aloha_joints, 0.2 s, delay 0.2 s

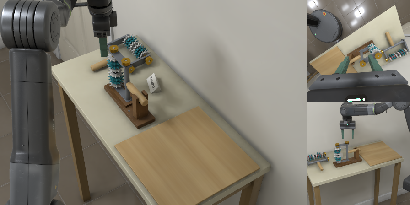R joints -32 39 57 0 84 79, 593 254 266, 0 0 -100, 74 67 0, 60. Torso joints 492. Camera -207 -527 1102, 58 43 -70, 59 -80 0
[-0.554, 0.684, 0.989, 0.002, 1.471, 1.384, 0.54, 0.492]

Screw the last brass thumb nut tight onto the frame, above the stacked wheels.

done
